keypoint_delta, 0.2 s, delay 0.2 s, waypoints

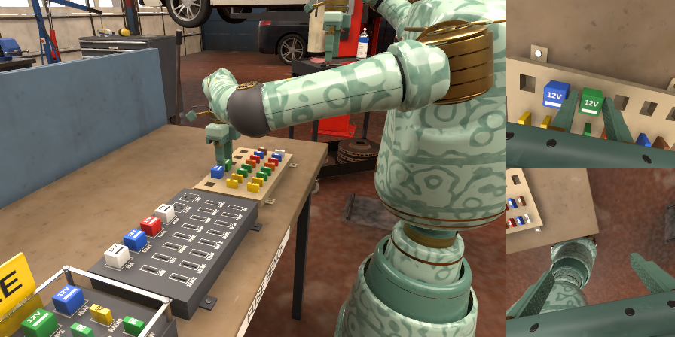R 239 127 1065, 0 100 0, 36 0 93, 110. L -82 382 836, 0 100 0, 36 0 93, 36. Base. Camera 427, 0 43 90, 100 1 0

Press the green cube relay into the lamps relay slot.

R500500499 L501502500501500505498501496 B500500500
